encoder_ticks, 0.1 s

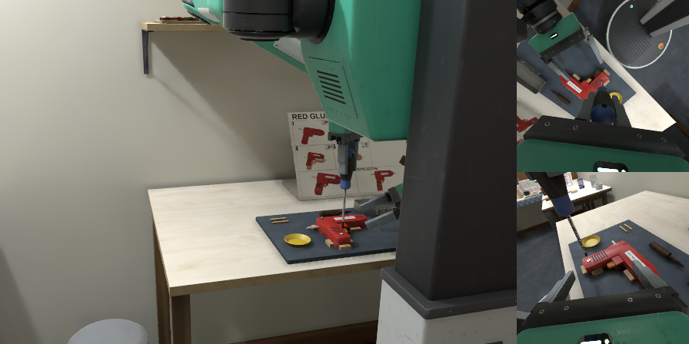R joints -16 1 9 105 65 -79 95, 410 -141 83, 30 83 -47, 94 -34 0, 110. L joints 93 3 -119 109 84 -60 -40, 394 -67 221, -2 -2 -100, -55 83 0, 31. Torso joints 816. Base. Camera -686 461 562, 92 -26 -29, -27 -96 1
1866,2055,2150,3242,2785,1144,3127,110,3110,2082,690,3286,3007,1368,1590,31,816,0,0,2048

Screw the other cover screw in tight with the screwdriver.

1866,2055,2150,3246,2784,1143,3130,110,3103,2082,689,3290,2990,1366,1635,0,815,0,0,2048
